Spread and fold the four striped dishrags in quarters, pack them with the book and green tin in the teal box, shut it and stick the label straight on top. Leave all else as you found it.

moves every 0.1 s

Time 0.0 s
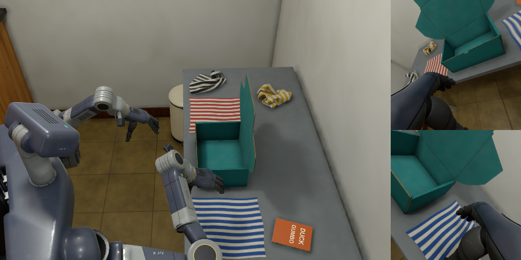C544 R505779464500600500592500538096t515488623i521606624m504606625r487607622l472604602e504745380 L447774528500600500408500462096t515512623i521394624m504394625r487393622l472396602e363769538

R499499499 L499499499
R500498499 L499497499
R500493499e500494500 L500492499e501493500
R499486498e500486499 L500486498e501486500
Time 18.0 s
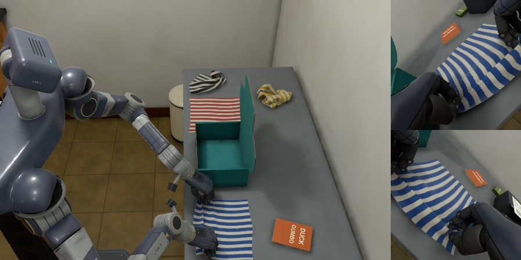C544 R506810428501600501597499524000t518545622i527556624m504556624r488553622l472555609e452745348 L505810476501600499402501519000t513452620i519442625m504446623r488448622l472446609e435754547

hold
hold
R497504499t502527486i493484494m500492497r500501500 Lt505477487i500520491m501506498
R496504499t500513495i493491497m500496499r499503500l500502500 L497505501t503491496i500512496m500502500r500498500l500498500
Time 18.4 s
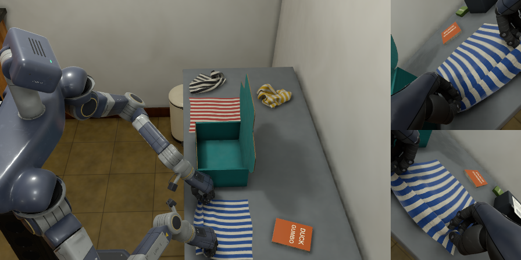C544 R506810428501600501597499524000t517545622i526556625m504556624r488553622l472555609e452745348 L505810476501600499402501519000t515452621i522442626m504445624r488448622l472446609e435754548

R496504499t498493502i495501500m500504501r499508500l500507500 L496505501t501511502i500499499m500495501r500491500l500494500
R496504497t499490502i497502500m500503501r500506500l500505500 L495505500t500514504i499498500m500496502r500494500
R496505497t499484502i498507500m500509501r500509500l500508500 L495505500t500520504i499494500m500490502r500491500l500492500
R496504498i498506501m500506501r500503500l500504500 L495504500t499511502i499495500m500493502r500497500l500495500
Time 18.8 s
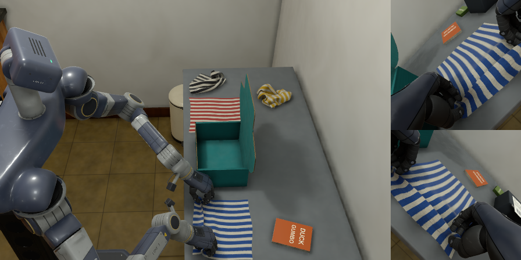C544 R504810428501600501597499524009t515536623i521560625m504561625r487562622l472563609e451745348 L504810476501600499402501519012t515466624i521439625m504439625r488439622l472438609e434755548

R496504498t499483501i498510500m501511501r500507500l500508500 L495504500t500511501i499491500m500488502r500493500l500492500
R496504498i499506500m501506501r500502500l500502500 L495504500t500507501i500494500m500493501r500498500l500497500
R496504498t500483501i499511500m501511501r500506500l500506500 L496504500t500513501i500491500m500488501r500493500l500493500
R496504498i499507500r500503500 L496504500t500510501i500495500m500492501r500498500l500498500
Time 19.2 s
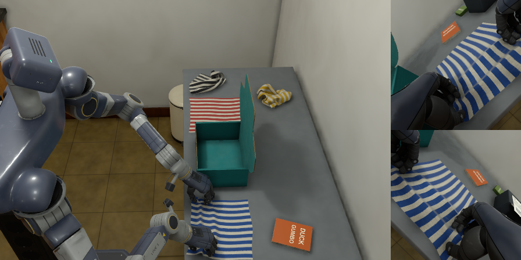C544 R503810428501600500597499524032t516523624i520571625m505569625r487567622l472569609e451746347 L503810476501600499402501519027t516472624i521430625m504431625r488433622l472431609e433755548

R496504499t500485500i500509499m500511500r500506500l500507500 L495504500t499515500i500491500m501488500r500494500l500494500
R496503499t499487500i501503500m500509500r500505500l500505500 L495504500i500495500r500497500l500497500
R496502499t499488500m499509500r500505500l500505500 L496504500t499515500i500495500m500490500r500494500l500494500
R496501499t498491500i501501501m499508500r500501500l500501500 L496502500t499515500i500496500m500492501r500494500l500494500
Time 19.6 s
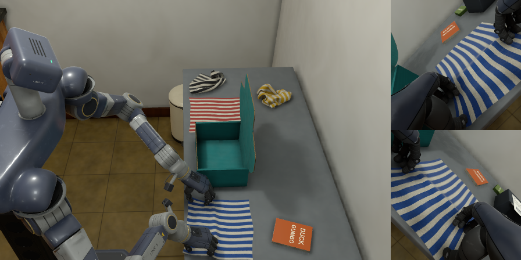C544 R502810428501600500597499524049t516513624i520576625m504579625r487573622l472576609e450746347 L502810476501600500402501519043t516481623i521425625m504421624r488427622l472425609e433755548

R496501499t498498500m500503500 L495501500t499515500i500494501m500493501r500494500l500494500
R495501499t499505500i500499500m500499500 L495501500t498514500i500493501m500493501r500495500l500495500
R495501499t500506501i500499500r500501500l500501500 L495501500t499507500i500494500m500494501r500496500l500496500
R496501500t500503501i501500500r500504500l500503500 L496501500t500489500i500505499m500501500r500502500l500502500
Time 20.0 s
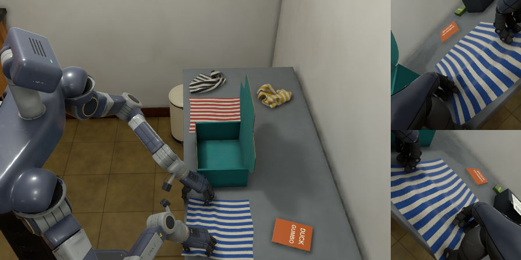C544 R500810427501600500597499524048t515515624i521576625m504580625r487573622l472576609e450746347 L500810476501600500402501519064t514495624i521418625m504414625r487421622l472419609e432755549

Rt500500501i500503500m500499501r500506500l500506500 L497501500t502471497i500515498m500508499
R499501500r500506500l500506500 Lt501494500i500502500m500505500r500499500l500499500
Lt500498501i500501501m500501501r500499500l500499500
Rt501498500i500501500 Lt500490499i500506500m500504500r500505500l500505500
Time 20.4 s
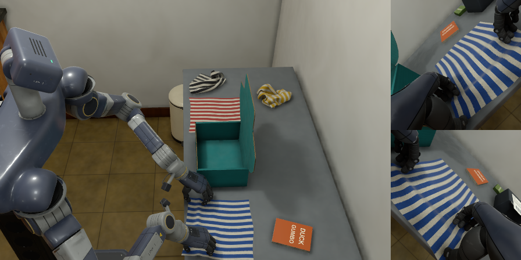C544 R500810428500600500597500524049t514515625i521579625m504579625r487580622l472582609e450746347 L500810476501600500402501519044t515481624i521426625m504420625r487422622l472420609e431756549

Lt501479496i500512498m500506499
Lt501487497i500508498m500505499r500506500l500506500
Rt501498500 Lt500498500i500503500m500504500r500506500l500505500
Lt499506502i500500501l500505500
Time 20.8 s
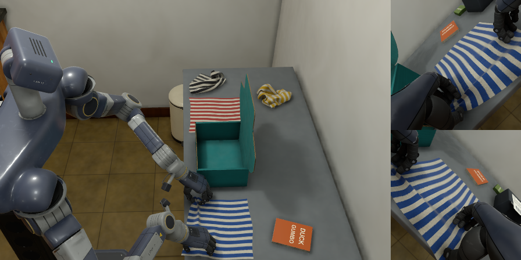C544 R500810427501600500597500524049t515515624i521579625m504579625r487580622l472582609e450746347 L500810476500600500402500519021t516466622i521435624m504426624r487431622l472429610e431756549

R498500499 L499498500t499507502i500499501m500501501
R498497499 L498496500i500499501m500501501r500503500l501503500
R499494500m500500499 L498492500t500503501
R500490500 L497489500t500502501
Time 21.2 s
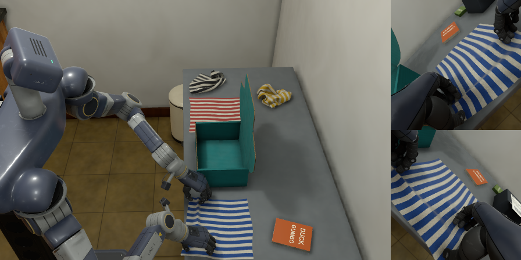C544 R500808427500600500597500524050t515513624i521579625m504579625r487580622l472582609e450746346 L499807476500600500402500519027t515472623i521434625m504427625r488435622l473432609e431755549

R501487500t500501500r500499500l501499500 L499487499t500502501i500499500
R503487500m500500501 L504487498t500505501i500495500m500498500r500495500l499495500
R506488499t500502500i500499500m500500501 L509488498t500507500i500492500m500497500r500491500l500491500
R510490498t500507499i500496500m500499500 L513491498t500510500i500489500m500494500r500489500l500488500
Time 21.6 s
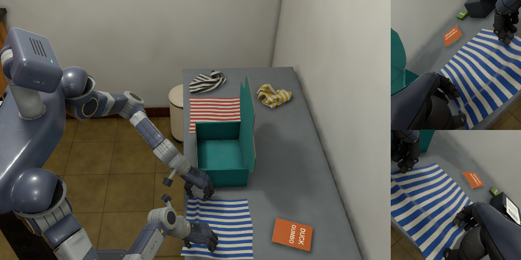C544 R503803427501600500597499524049t516515624i521579625m504579626r487579622l473581609e451743346 L502802476500600500402500519037t515478624i521428625m504425625r487428622l472426610e434754549

R513493498t500502500i500499500r500499500l500499500 L515493497t500506500i500494500m500497500l500493500
R513496499m500499500e507493502 L515496497t500504500i500496500m500498500r500495500l500496500
R512498499i500501500m500499500r500499500l500499500e507494502 L514499498i500499500r500499500l500499500
R512500498500501500500r500499500e505497503 L514500499i500500501
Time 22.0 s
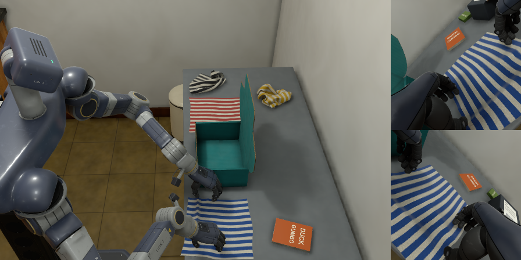C544 R509801426500600500597500523046t515517624i521578625m504578625r487578622l473580609e454741346 L509801474500600500402500519046t515483624i521422625m504422625r487422622l472420610e439752547

R512501499t500501500i500499500r500499500l500499500e505499504 L514501499500499500500t501500500i500501500m500501500l500501500
R512502499500501499500t500506500i500497500m500499500r500499500e505499504 L514502498t500499500
R511504499t500502500i500499500r500499500l500499500 L512504499500499500500
R508503499500501500500t500499500m500499500 L509503500m500501500
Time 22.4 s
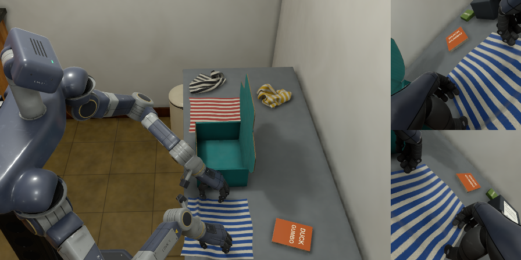C544 R514803426501600500598500522042t515520624i521576625m504577625r487577622l473579609e456740348 L515803474499600500401499517044t515483624i521424625m504423625r487423622l472421610e444751544

R504502500 L505502500
R502501500 L502500500
hold
hold
